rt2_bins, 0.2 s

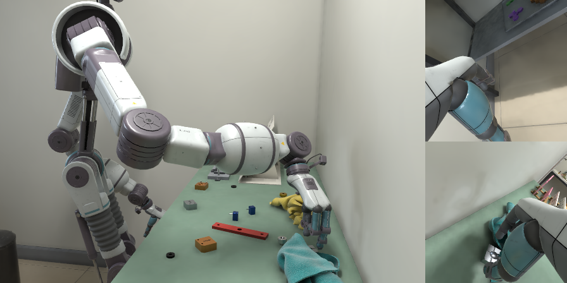R 615 -600 836, -1 -1 -100, 2 -100 1, 34, tips 22 20 153, 22 95 155, 8 54 93. L 217 303 445, -6 16 -99, -100 -1 6, 119, tips 22 14 152, 30 -130 154, 6 -130 154. Camera 182 -1447 1281, 17 97 -20, 98 -18 0

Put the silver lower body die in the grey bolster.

0 129 127 112 127 129 128 213 128 133 128 129 122 128 128 128 128 128 128 128 128 128 128 0 128 128 128 128 128 128 128 128 128
